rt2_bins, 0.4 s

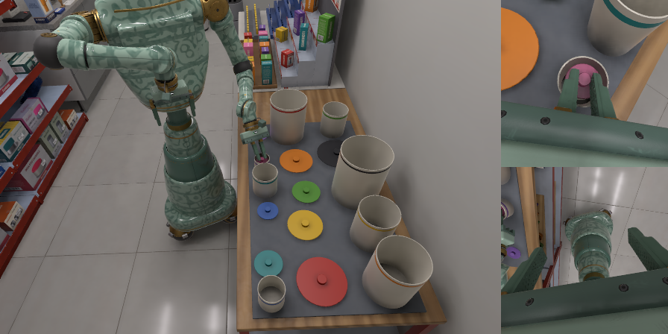R 409 -40 348, 0 0 -100, 0 -100 0, 110. L 452 258 70, 67 3 -74, 4 -100 0, 16. Base. Camera 1301 -109 982, -65 24 -72, 39 92 -4

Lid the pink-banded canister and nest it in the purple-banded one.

0 128 128 128 128 128 128 0 128 128 126 128 128 128 254 128 128 128
